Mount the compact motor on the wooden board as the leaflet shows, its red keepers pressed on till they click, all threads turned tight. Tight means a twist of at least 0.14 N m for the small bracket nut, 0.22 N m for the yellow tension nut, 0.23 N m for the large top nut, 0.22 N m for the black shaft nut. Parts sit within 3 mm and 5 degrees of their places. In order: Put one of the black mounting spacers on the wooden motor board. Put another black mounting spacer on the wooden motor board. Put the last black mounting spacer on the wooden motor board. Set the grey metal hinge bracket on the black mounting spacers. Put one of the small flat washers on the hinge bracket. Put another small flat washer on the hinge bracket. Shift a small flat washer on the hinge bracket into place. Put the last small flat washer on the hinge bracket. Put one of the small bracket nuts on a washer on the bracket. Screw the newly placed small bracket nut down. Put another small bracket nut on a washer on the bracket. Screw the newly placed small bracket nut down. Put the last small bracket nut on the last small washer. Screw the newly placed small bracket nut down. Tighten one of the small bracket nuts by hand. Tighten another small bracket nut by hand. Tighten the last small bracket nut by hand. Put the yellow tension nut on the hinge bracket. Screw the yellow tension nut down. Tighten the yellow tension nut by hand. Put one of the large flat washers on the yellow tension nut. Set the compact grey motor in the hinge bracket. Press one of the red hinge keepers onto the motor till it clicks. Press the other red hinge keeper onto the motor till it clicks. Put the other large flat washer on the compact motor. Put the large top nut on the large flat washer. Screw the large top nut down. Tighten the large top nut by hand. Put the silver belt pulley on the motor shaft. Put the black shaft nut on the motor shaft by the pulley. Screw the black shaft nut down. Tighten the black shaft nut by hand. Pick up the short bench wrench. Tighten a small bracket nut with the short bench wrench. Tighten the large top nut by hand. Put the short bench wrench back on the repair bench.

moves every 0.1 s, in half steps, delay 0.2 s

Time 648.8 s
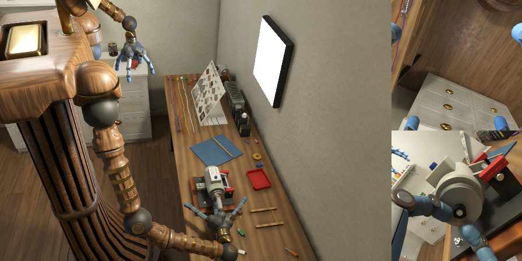C541 R536819491484499599500600501023t500478664i646500657m500520662r357500660e455770424 L418744669500600499485500401196t500610679i610500679m500390679r390500679e335611662

R492460498t500504498
R453466491t500501500
R440496490
R449526493t500499500m496496499
R491538501m495493497e526494501
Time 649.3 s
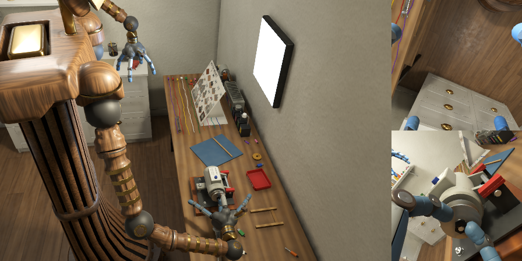C541 R537814490485500599500600500026t500480663i646500657m506526666r357500660e453768420 L419744669500600500485500401196t500610679i610500679m500390679r390500679e335611661

R535536504m498497499e575472489
R556506508m498500499e578470490
R555476506m499500500e547478493
R513462502t500506497
R464460494
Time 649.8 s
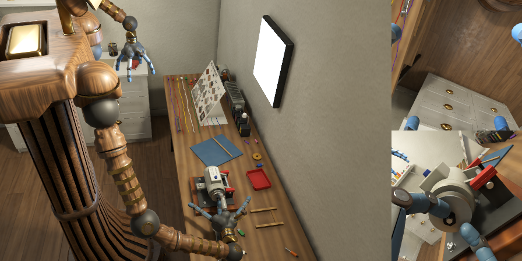C541 R543817492484500599500600500022t500478663i646500657m500520663r357500660e465764419 L419744669500600499485499401196t500610679i610500679m500390679r390500679e336611662

R439486488t500501500
R440518490
R476534498t500499500m495493496
R525538503m498497498
R552518508
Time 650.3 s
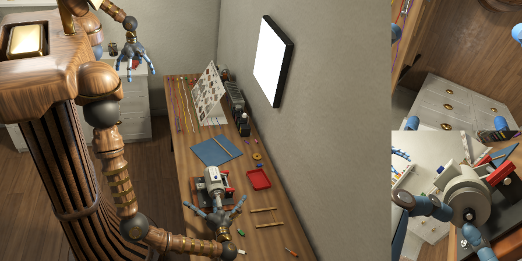C541 R533816490485500599500600500021t500480663i646500657m501521664r357500660e452768418 L418744669500600500485500401196t500610679i610500679m500390679r390500679e335611661

R559486509m499500500e562476498
R531468505t500507497
R482458494
R446472488t500501500
R436506487
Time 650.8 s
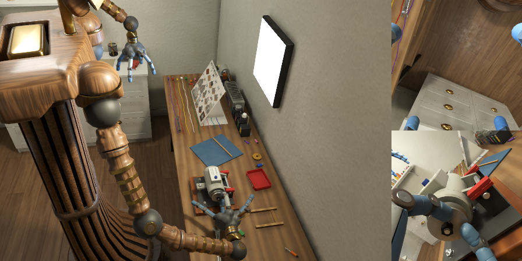C541 R543815492484500599500600500020t500480663i646500657m500520663r357500660e465764419 L419744669500600499485499401196t500610679i610500679m500390679r390500679e336611662

R457530495t500499500
R507538503m496495497
R544530506m499498499
R557498510e569476502
R548474506m501500500
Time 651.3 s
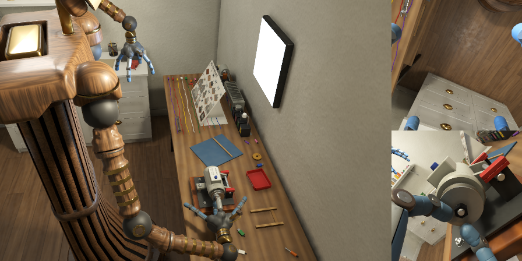C541 R537819491484499599500600501025t500475665i646500657m500520662r357500660e460766420 L418744669500600500485500401196t500610679i610500679m500390679r390500679e336611662

R502462499t500505497
R457464491t500501499
R437492489
R445522491m496497499
R487534501m495493497
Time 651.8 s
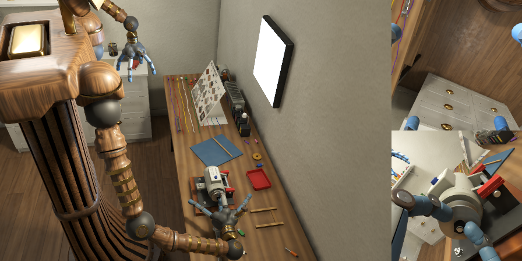C541 R537814490485501599500600500026t500480662i646500657m507526665r357500660e454767418 L419744669500600500485500401196t500610679i610500679m500390679r390500679e335611661

R531538505t500500501m497498499
R553514510m498500500e575478504
R559480509
R523466503t500507496
R473458493
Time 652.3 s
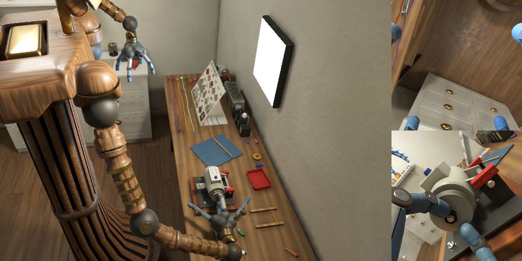C541 R543818492484499599500600501022t500478664i646500657m500520663r357500660e465764420 L419744669500600499485499401196t500610679i610500679m500390679r390500679e336611662

R442480489t500500499
R437512489e446516500
R467532499t500499501m493494497e494504506
R515538502m498496498e549490512
R546526507m500499499
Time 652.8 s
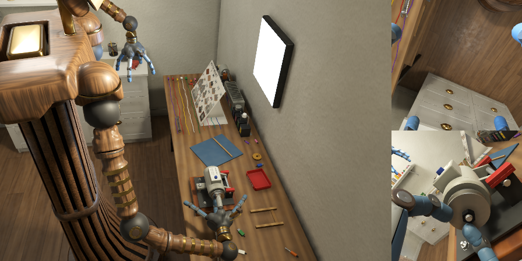C541 R534816490485500599500600500022t500480662i646500657m500521663r357500660e453768418 L418744669500600500485500401196t500610679i610500679m500390679r390500679e335611661

R559492509
R541470506t500506497
R492458498
R450468491t500501499e428516481
R436500487
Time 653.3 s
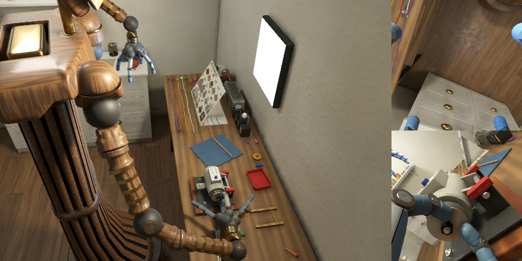C541 R542814492484500599500600500020t500480663i646500657m500520662r357500660e461765419 L419744669500600499485499401196t500610679i610500679m500390679r390500679e336611662

R451526492m496496499
R497536502m495493497
R536534506m498498499
R555506509m498500500
R555478506
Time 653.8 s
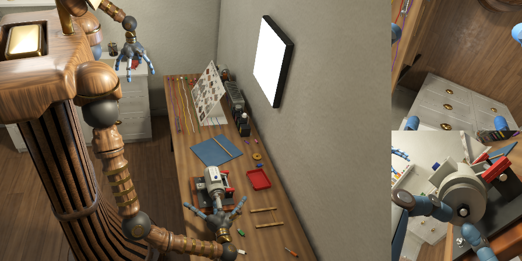C541 R537819491484499599500600501023t500477664i646500657m500520662r357500660e459767420 L418744669500600500485500401196t500610679i610500679m500390679r390500679e335611662

R513464502t500505497
R465460493t500501499e438512479
R439486488e429516487
R440518490
R476534498t500500501m493493497
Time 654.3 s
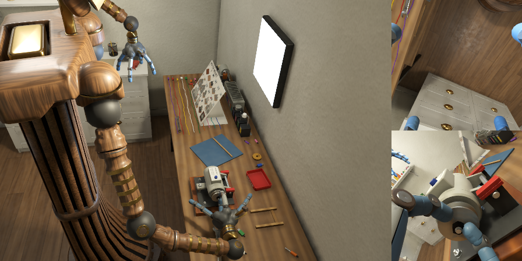C541 R538814490485501599500600499027t500480662i646500657m506526665r357500660e455767417 L419744669500600500485500401196t500610679i610500679m500390679r390500679e335611661

R525538503
R536530506m500499500
Rt500501499
R508510502t500507496
Rt500511494
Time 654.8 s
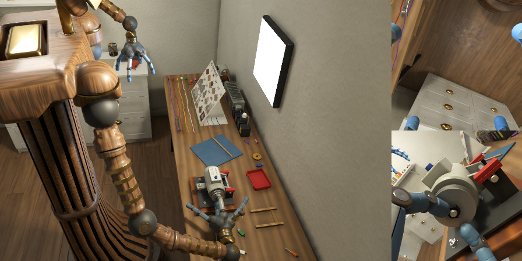C541 R538820490484499599501600501029t500471667i646500657m500520663r357500660e461766420 L419744669500600499485499401196t500610679i610500679m500390679r390500679e336611662

Rt500513493
Rt500515492
Rt500516492
R499508503t500517491
R515498505t500518490
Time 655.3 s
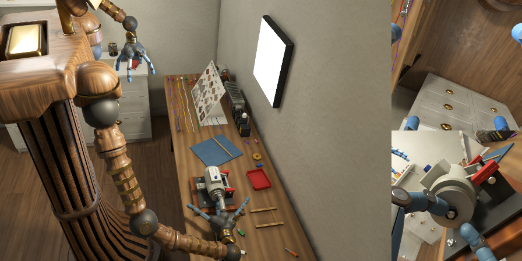C541 R538820491484499599501600501028t500472667i646500657m500520663r357500660e461766420 L418744669500600500485500401196t500610679i610500679m500390679r390500679e336611662

R538482509t500519489
R525470506t500517489
R482460494t500509492
R448474487t500493504
R436506487t500489507
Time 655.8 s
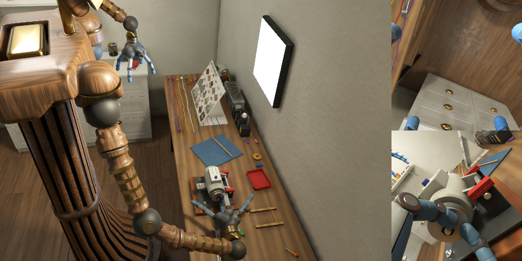C541 R542814492484500599500600500009t500492655i646500657m501521663r357500660e460766419 L419744670500600499485499401196t500610679i610500679m500390679r390500679e336611662

R459528494t500490507m496494497
R507536503m497496497
R542530507m499499499e577478503
R557500510e571474494
R549474508t500504498e536486494
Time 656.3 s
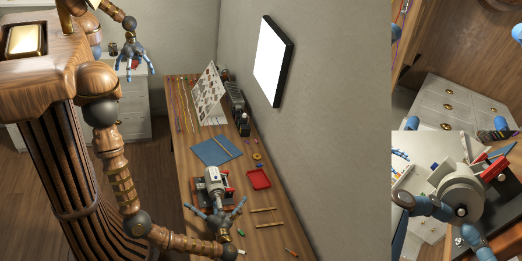C541 R537819491484499599500600501024t500476665i646500657m500520662r357500660e460767421 L418744669500600500485500401196t500610679i610500679m500390679r390500679e336611662

R501462502t500505497e475508497
R459464490t500501499
R440492485
R444522492m496497499
R485536502m495493497e515498505
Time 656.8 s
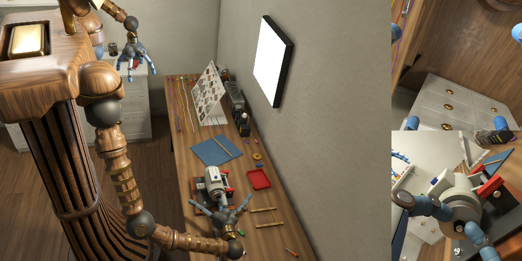C541 R537814490485501599500600499026t500480662i646500657m506526665r357500660e453768420 L419744669500600500485500401196t500610679i610500679m500390679r390500679e335611661

R531538505m498498499e570480500
R554512507e577474500
R562480509m499500500
R524466504t500506497
R474460495e439520495
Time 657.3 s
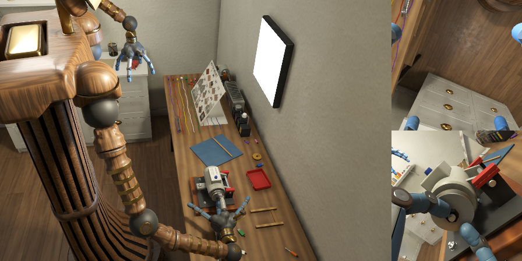C541 R541818491484499599500600501024t500476664i646500657m500520663r357500660e462766420 L418744669500600500485500401196t500610679i610500679m500390679r390500679e336611662

R443480488e421528501
R434512488e442520509
R463534497e492504510
R509538504m486496498e551484499
R546524507m497499499e581470491
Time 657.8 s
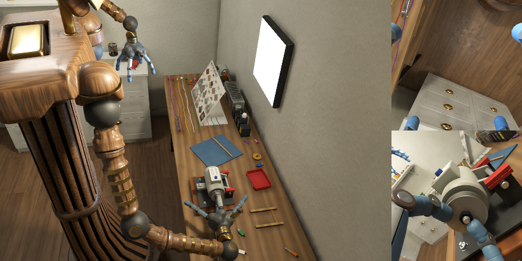C541 R534817490485500599501600500021t500480663i646500657m502521663r357500660e452769421 L418744669500600500485500401196t500610679i610500679m500390679r390500679e335611661

R561492508e571470490
R557468505m501500501e534478482
R489510497499496503500t500503498m501501500e496502500 B500500500
R460530499501494502500m501501500
Rt500501499
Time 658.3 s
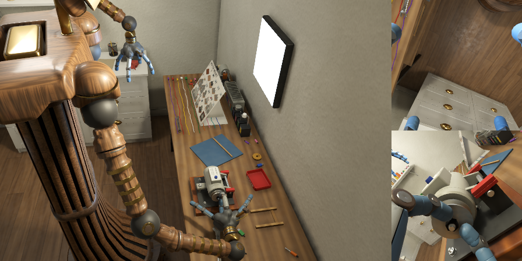C541 R539818491482500598501600501022t500478664i646500657m500520663r357500660e463765419 L419744669500600500485500401196t500610679i610500679m500390679r390500679e335611662

Rt500507496
R493502500t500508496
R496502500t500506496m500502500
R500498500t500506496
R503492501498502501500
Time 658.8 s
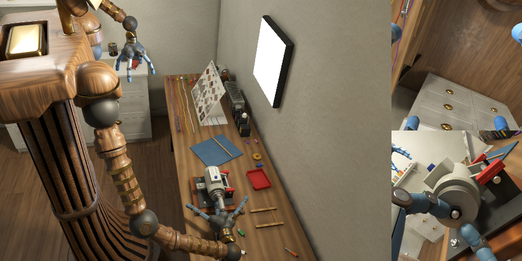C541 R537819491482499598501600501026t500475665i646500657m500521663r357500660e461766419 L418744669500600500484500401196t500610679i610500679m500390679r390500679e336611662

R503490498498504501500t500506496
R503488498497504499500
R501492495
R499496491500502500500t500501499
Rt500497502
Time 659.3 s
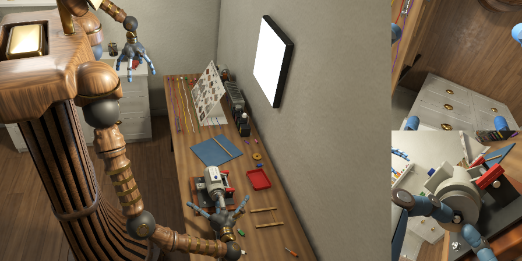C541 R538817491484501599501600499021t500481660i646500657m500523663r357500660e458766418 L419744669500600500484500401196t500610679i610500679m500390679r390500679e336611662

Rt500496503
R499498498
hold
hold
R499498498501500495500
R501498497503500489500
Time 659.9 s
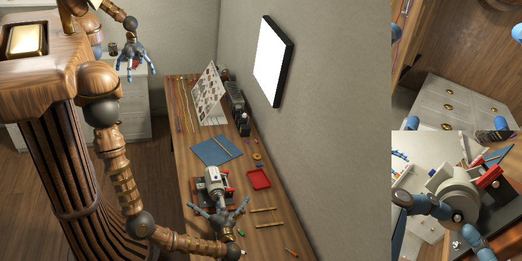C541 R538817490485501599500600499025t500478663i646500657m500523663r357500660e458766418 L419744669500600500484500401196t500610679i610500679m500390679r390500679e336611662

R502496499504500488500
R502496499504500488500
R500498500502500492500
hold
hold
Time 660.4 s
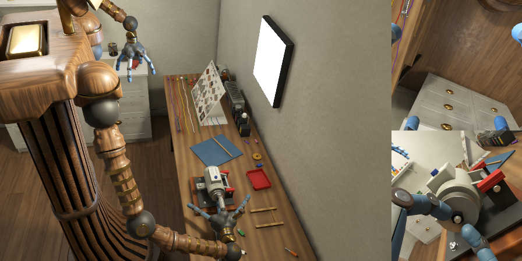C541 R539816490485499599510600502025t500478663i646500657m500523663r357500660e459766419 L419744669500600500484500401196t500610679i610500679m500390679r390500679e336611662

Rt500502500m500498500r497500497
Rt500505500m500495500
Rt500505500
Rt500505500m500495500r497500497
Rt500505500m500495500
Rt500505500m500495500
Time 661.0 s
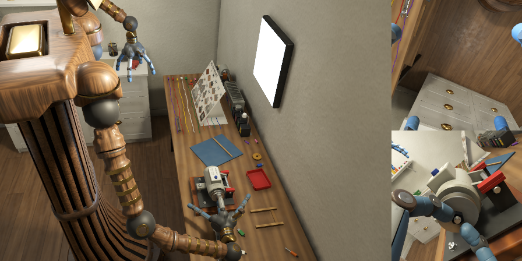C541 R539816490485499599510599502016t500483663i646500657m500518663r357500661e459766419 L419744669500600500484500401196t500610679i610500679m500390679r390500679e336611662

Rt500505500m500495500
Rt500504497m500494496
Rt500514488i495500505m500479482r499500499
Rt500522478i492500506m500467466r503500502
Rt500526473i492500506m500463459r506500505
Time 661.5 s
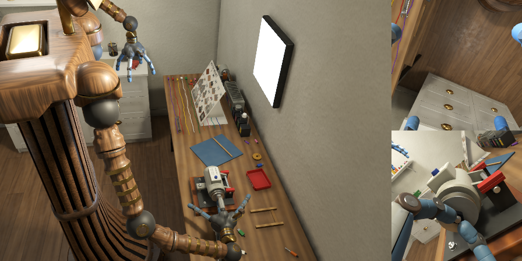C541 R539816490485499599510599502009t500486664i646500657m500515664r358500661e459766419 L419744669500600500484500401196t500610679i610500679m500390679r390500679e336611662

Rt500527473i492500506m500462458r506500505
Ri492500506r504500503
Ri492500505r504500503
Ri492500505
Ri492500505r503500502
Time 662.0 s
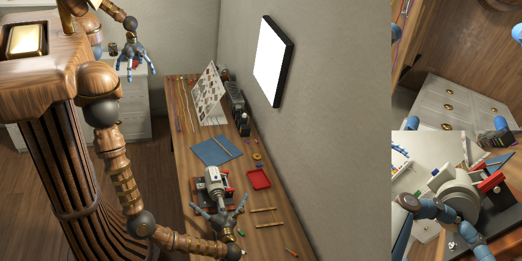C541 R539816490485499599510599502009t500486664i635500666m500515664r367500668e459766419 L419744669500600500484500401196t500610679i610500679m500390679r390500679e336611662

Ri492500505
Ri491500505
hold
Ri495500502r501500500
Ri496500502
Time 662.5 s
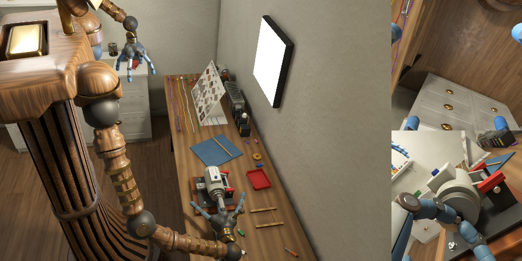C541 R539816490485499599510599502009t500486664i621500675m500515664r371500671e459766419 L419744669500600500484500401196t500610679i610500679m500390679r390500679e336611662

Rr502500501
R499500498498500508500r505500503
R499500498497500518500
R499500498497500523500
R500500500496500524500
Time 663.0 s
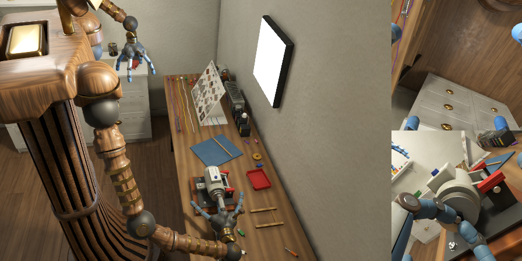C541 R539816490484499599506600501009t500486664i616500677m500515664r375500673e459766419 L419744669500600500484500401196t500610679i610500679m500390679r390500679e336611662

R500500500496500524500
R500500500496500524500e505494490
R500500500497500525500
R500500500495500526500
R500500500494500525500
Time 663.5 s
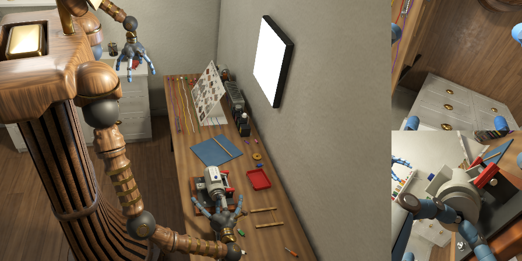C541 R539816490485499599485599498010t500486664i616500677m502516664r377500674e459765417 L419744669500600500484500401196t500610679i610500679m500390679r390500679e336611662

R500500500496500524500
R501500502497500525500m495461457r501500500
R501502502497500525500
R501502502496500516500r502500501
Rm492461456r504500501
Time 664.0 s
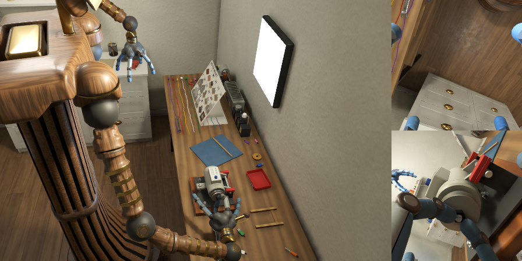C541 R538816490484499599464593495011t500486665i616500677m505516665r378500675e459765416 L419744669500600500484500401196t500610679i610500679m500390679r390500679e336611662

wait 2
Rt500517485m496474478
Rt500502499m499497499r498500500
Rt500499500m500501500
Rt500498500m500502500
Rt500498499m501503500
